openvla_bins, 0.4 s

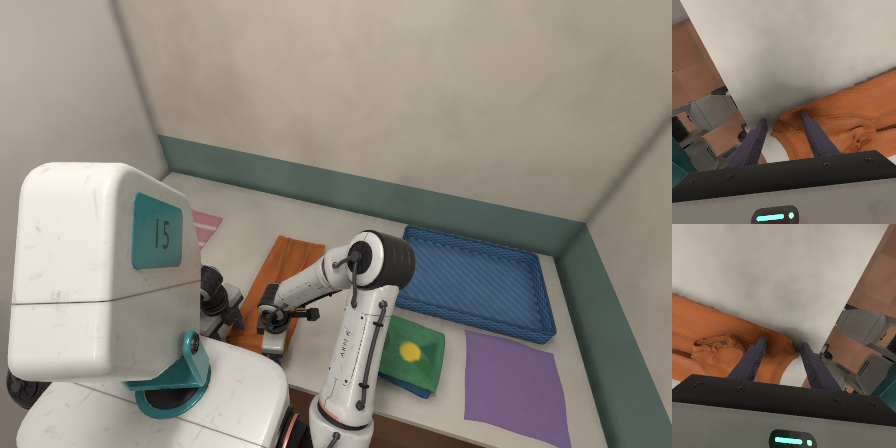R -155 339 896, -10 68 73, -5 73 -68, 63. L -288 309 914, 0 70 72, 45 -64 62, 63. Base. Camera 887, 7 -72 -69

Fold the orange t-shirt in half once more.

128 127 130 128 129 128 102 128 126 130 128 127 128 101 128 128 128
